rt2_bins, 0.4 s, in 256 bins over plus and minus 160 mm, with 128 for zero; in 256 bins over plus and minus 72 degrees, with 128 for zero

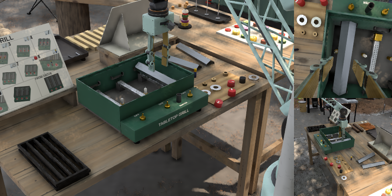R 922 -219 168, 0 0 -100, 0 100 0, 68. Base. Camera -400 969 1043, 66 -55 -51, -65 -76 -2

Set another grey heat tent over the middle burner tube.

0 147 88 154 129 123 131 144 128 128 128
